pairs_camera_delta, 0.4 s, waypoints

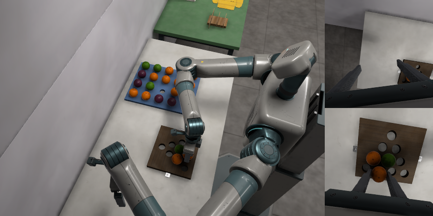R 128 231 1332, -3 58 81, 29 -77 56, 53. L -149 296 1022, -2 58 81, -2 -81 58, 128. Camera 2079, 2 -58 -81

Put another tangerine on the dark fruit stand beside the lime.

R: position x=-1 y=+15 z=+21 rotation rx=-0.3 ry=+0.7 rz=+0.1 grip=-1 | L: position x=+0 y=+0 z=+0
